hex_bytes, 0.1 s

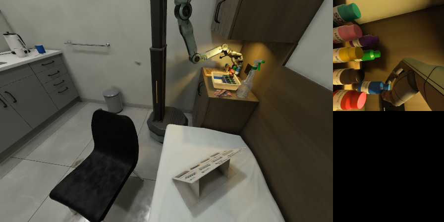R 812 419 1363, 38 70 -60, 91 -17 37, 7, tips 20 36 149, 22 72 150, 8 53 79, -14 49 71. Base. Camera 1375, 2 62 78, 100 -3 0

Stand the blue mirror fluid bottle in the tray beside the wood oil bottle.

75177B81A8137BC808FFF800800800800800800800800800800800800800800800
